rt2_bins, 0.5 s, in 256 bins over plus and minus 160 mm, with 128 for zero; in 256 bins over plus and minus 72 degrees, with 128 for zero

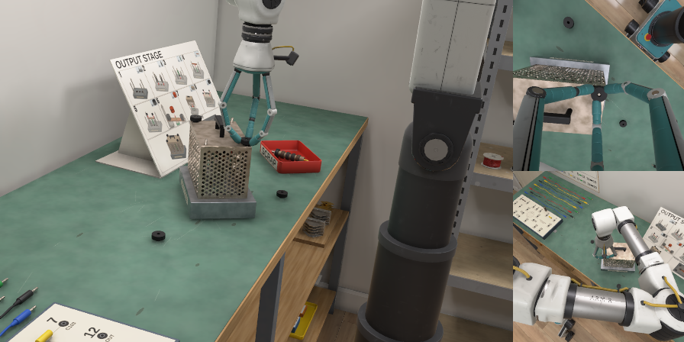R 374 -228 173, 0 0 -100, -13 99 0, 19, tips 0 -14 197, 13 9 198, -16 6 198. Base. Camera 8 906 560, 27 -89 -36, -94 -32 9

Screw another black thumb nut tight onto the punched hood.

0 128 128 128 128 128 104 221 128 114 132 147 138 135 107 134 135 128 128 128
